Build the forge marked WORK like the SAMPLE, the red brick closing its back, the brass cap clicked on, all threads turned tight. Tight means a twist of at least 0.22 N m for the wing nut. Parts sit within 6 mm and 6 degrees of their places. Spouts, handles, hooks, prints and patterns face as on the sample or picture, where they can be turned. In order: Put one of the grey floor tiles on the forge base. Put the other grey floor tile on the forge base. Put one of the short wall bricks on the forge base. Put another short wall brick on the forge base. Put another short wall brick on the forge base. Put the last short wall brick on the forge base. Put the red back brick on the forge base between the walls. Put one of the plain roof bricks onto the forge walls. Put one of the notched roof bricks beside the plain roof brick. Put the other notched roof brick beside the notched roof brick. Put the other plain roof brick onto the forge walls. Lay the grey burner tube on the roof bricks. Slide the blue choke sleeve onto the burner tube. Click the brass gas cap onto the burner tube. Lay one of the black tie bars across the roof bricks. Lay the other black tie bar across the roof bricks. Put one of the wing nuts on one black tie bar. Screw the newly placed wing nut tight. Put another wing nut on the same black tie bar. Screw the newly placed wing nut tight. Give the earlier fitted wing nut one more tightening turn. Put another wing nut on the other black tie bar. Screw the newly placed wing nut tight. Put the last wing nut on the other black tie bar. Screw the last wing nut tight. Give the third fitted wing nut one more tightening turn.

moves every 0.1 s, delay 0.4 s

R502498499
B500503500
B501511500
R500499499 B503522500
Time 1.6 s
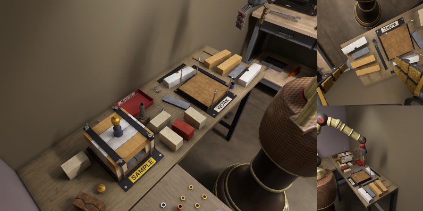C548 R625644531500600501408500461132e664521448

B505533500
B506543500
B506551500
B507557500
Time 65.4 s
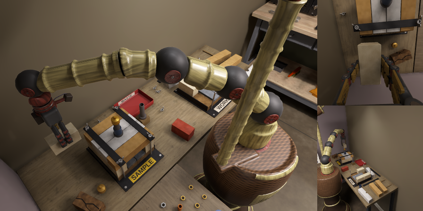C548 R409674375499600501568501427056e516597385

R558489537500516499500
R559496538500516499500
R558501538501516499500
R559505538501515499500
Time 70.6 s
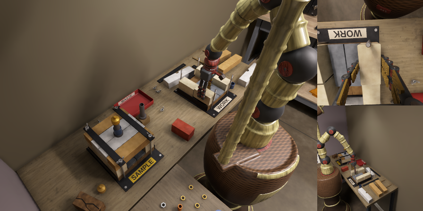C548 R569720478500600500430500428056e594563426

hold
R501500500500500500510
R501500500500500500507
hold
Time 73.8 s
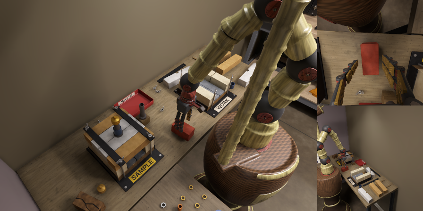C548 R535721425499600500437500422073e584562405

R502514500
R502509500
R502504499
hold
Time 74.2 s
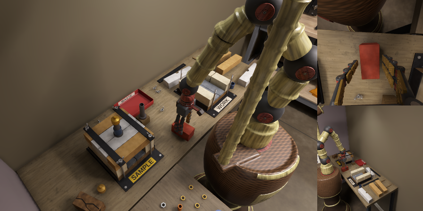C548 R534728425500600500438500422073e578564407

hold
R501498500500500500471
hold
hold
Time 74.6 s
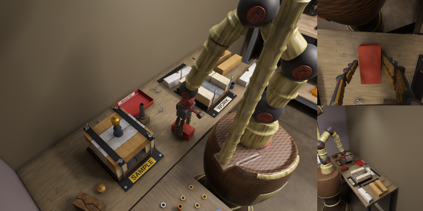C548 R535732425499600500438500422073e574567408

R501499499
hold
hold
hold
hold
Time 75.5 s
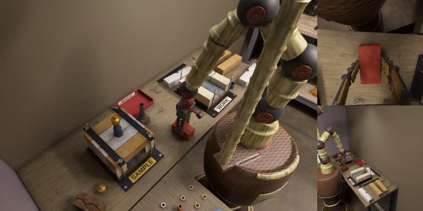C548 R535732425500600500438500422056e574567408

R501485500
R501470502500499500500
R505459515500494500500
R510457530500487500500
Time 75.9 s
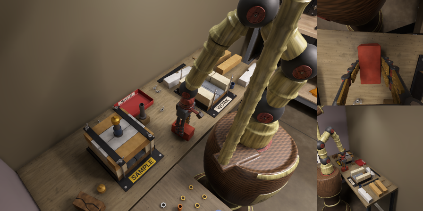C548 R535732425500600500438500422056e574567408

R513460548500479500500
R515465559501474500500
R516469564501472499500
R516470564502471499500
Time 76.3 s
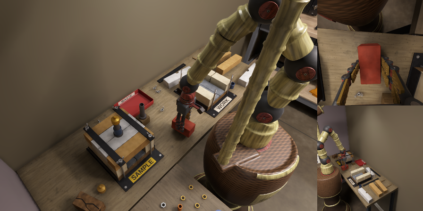C548 R535723427500600500440500420056e583562406

R516470563502471499500
R517470564502471500500
R518470564501471500500
R517469565501471499500
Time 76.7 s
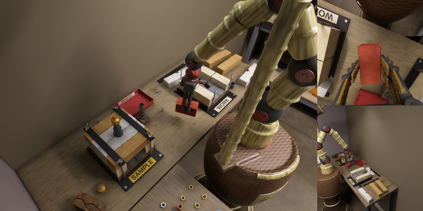C548 R541708449498600499471499404056e593558408

R517469565502471499500
R517470565502471500500
R517472564502471500500
R517478562501472500500
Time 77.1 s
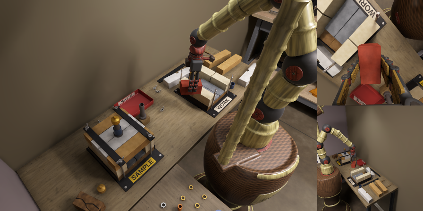C548 R548696475498600499512500401056e595556413

R515498552501477499500
R512521539501483500500
R507535521502490500500
R503537508
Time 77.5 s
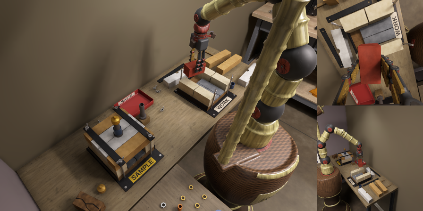C548 R554685502499600500551500414056e594557424

R502531500
R502525498
R502513499
hold
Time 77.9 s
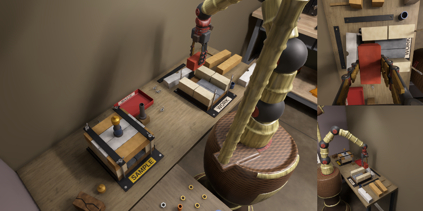C548 R559691519499600500571500430056e591563437

hold
R501498499
hold
hold
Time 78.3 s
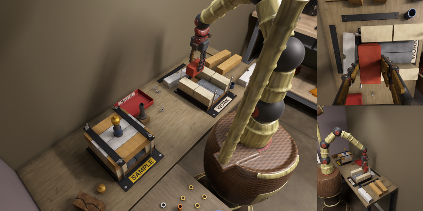C548 R559702519499600501571501430056e590566442

hold
R500498499
hold
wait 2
R501502500
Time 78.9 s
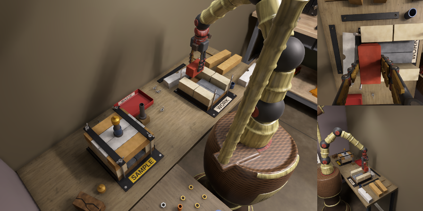C548 R559702519499600501571501430056e589566442

R500506500
R500507500501499499500
R501506500
R501508499500500500500
R502510499
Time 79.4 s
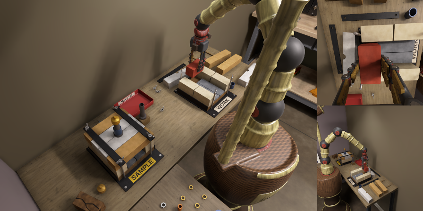C548 R558702519499600501571501430056e589566442

R502506500
hold
R501498499
hold
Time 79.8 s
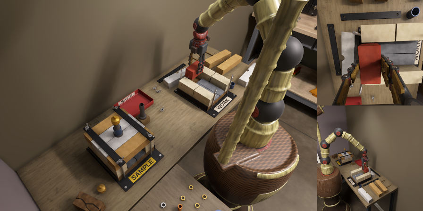C548 R558707519500600502572501430056e588568444

R501500499
R501510499
R501521499
R501523499
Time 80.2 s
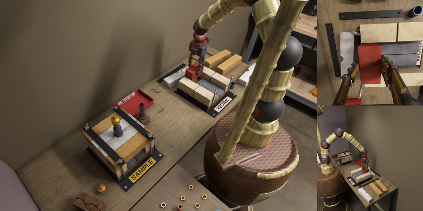C548 R558709519500600501572501430056e588569446

R501516500
R502510499
R503508497
R503507498
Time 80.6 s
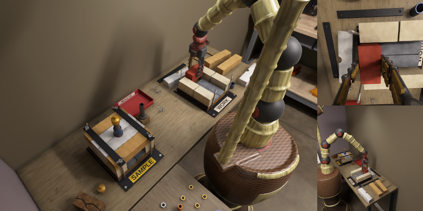C548 R558714519500600501572501430056e587571448

R501507500
R500504500
hold
hold
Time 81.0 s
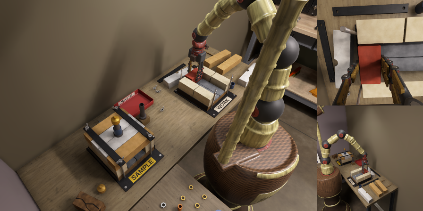C548 R558720519500600501572501430056e585574451

R501500499500500500510
R501500499500500500507
hold
hold
hold
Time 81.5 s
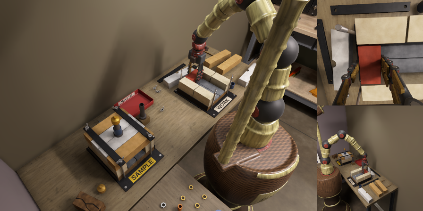C548 R558722519500600501572501430056e585575452

hold
hold
hold
R502491500
R502479500
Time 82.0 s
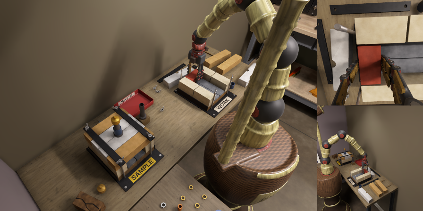C548 R558723519500600501572501430063e585576453

R501464500501500500510
R501453499
R502445500
R503443502499500500500
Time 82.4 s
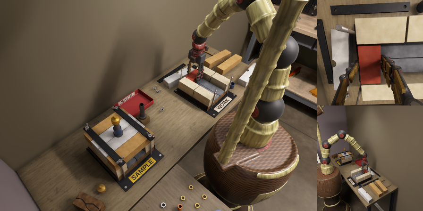C548 R558721519500600501572501430063e585575452

R510451511
R521466525499502500500
R530485538499503500500
R535500544499503500500
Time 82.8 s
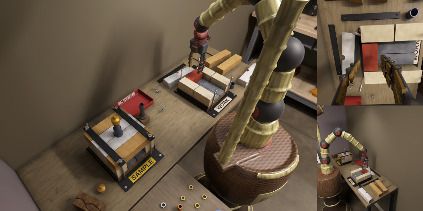C548 R559701519500600503572502430066e589567443

R536511544500503500500
R535516542500503500500
R534518540501503500500
R534520540501503500500
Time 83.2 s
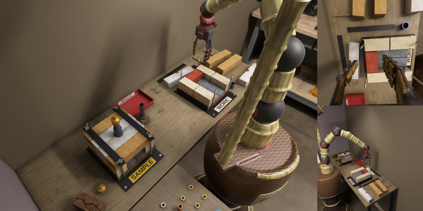C548 R567690530500600501570501428073e593564442

R533522540501503500500
R533523540501503500500
R532524540501503500500
R532524540
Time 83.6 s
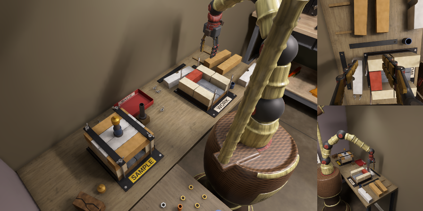C548 R581697548500600500567501426073e597572457

R531524538501502499500
R530525536501503499500
R526524533
R522523528502502500500
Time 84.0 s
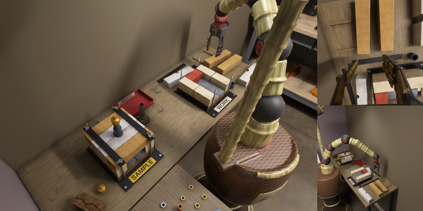C548 R595707565499600500564500423073e602583471

R516520521502502500500
R512519513
R506514507
R502506502
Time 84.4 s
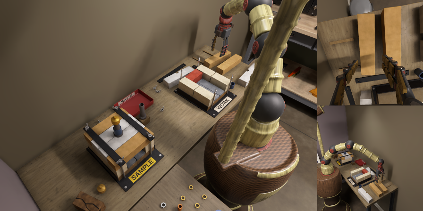C548 R607717580499600499562500421073e607598485

hold
hold
hold
hold
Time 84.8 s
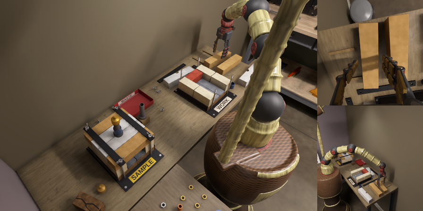C548 R612725586499600500560501420073e610607490

hold
R498498499
hold
hold
hold
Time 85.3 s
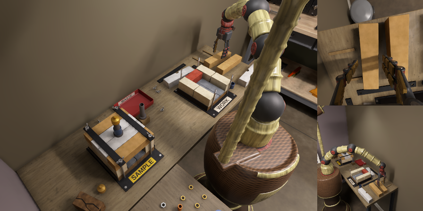C548 R612725585499600501560501420073e610607490

R499506497
R499514497
R499519497
R499517499
R500514498
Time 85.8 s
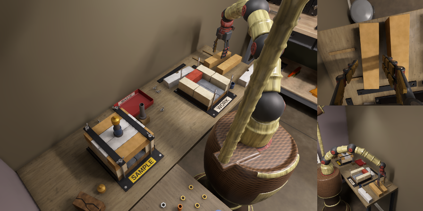C548 R611725586499600501560501420073e610607491

R500510498
hold
R499500498
hold
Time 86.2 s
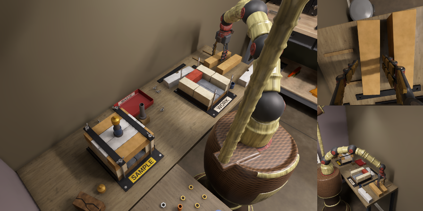C548 R611732585499600501560501420073e610611492

R499498498500500500471
hold
hold
hold
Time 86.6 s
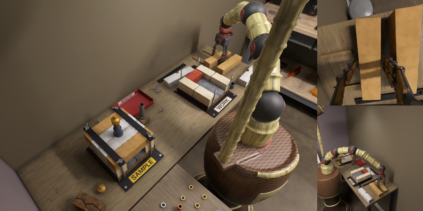C548 R611735585499600501560501420073e610612493

hold
hold
hold
hold
hold
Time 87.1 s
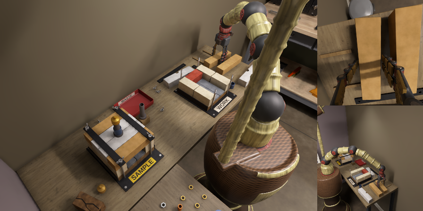C548 R611735585499600501560501420067e610612493

hold
hold
hold
R500486499
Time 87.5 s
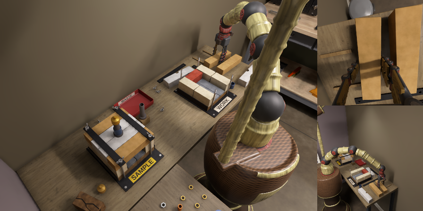C548 R611735585499600501560501420056e610612493

R500471499
R500454500
R499445498
R495442492
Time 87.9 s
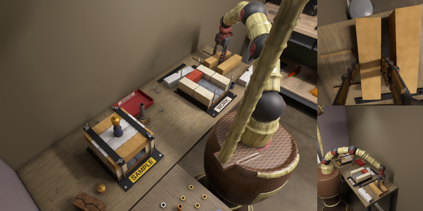C548 R611735585499600501560501420056e610612493

R490444486
R483451477500499499500
R477457470500498500500
R473463464499497500500
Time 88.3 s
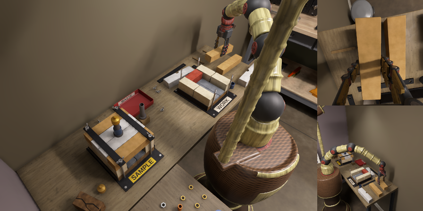C548 R611717585499600501560501420056e610604489

R472467461499497500500
R471472459499497500500
R469474458
R469476457499497500500
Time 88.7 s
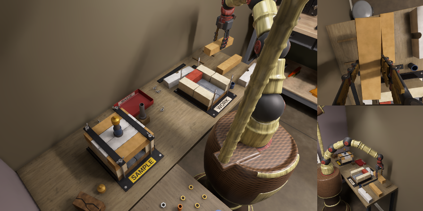C548 R604699575500600502562502421056e607589478

R468477456499497500500
R468479456499497500500
R468482455500497501500
R467487455499497501500
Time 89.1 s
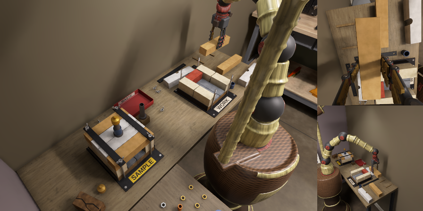C548 R591688559500600501564501423056e602576464

R467491454499497500500
R468500455499497500500
R469510457
R474523464499498501500
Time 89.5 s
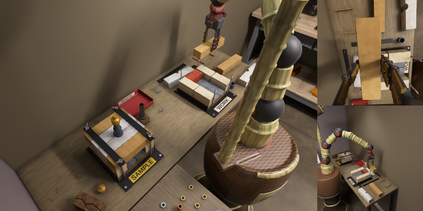C548 R578681541500600502568502427056e598566449

R481532473
R489537483499498501500
R495534491
R499528495
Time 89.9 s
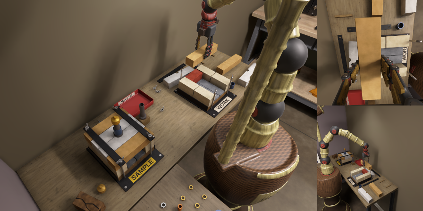C548 R565684523500600501570501429056e595561437

R501521497
R501510498
R501501499
hold
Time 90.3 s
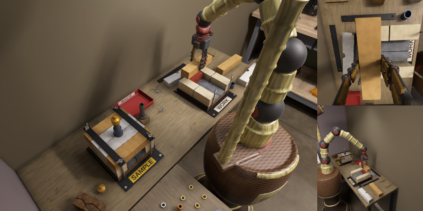C548 R560699517499600500572501430056e591564439

hold
hold
hold
R502497500
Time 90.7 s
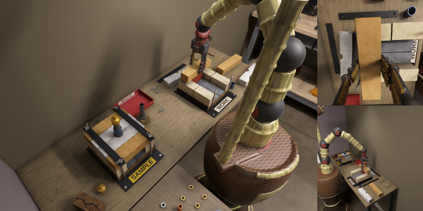C548 R560704517499600501572501430056e590566441

R503497500
R503497500
hold
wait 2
R498502502501500499500
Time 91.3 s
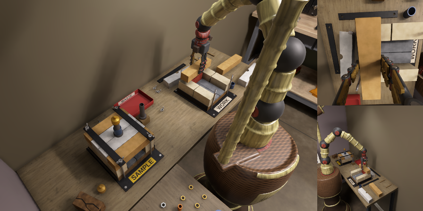C548 R560704517499600501572501430056e590566442

R496506504
R496509504
R498508503501499500500
R499506501
R500504500
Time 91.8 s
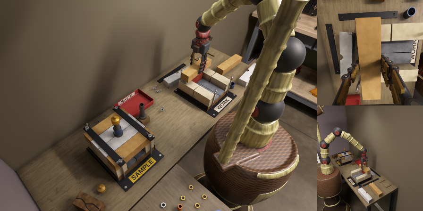C548 R560704517500600501572501430056e590567442

hold
hold
hold
R501500499501500499510
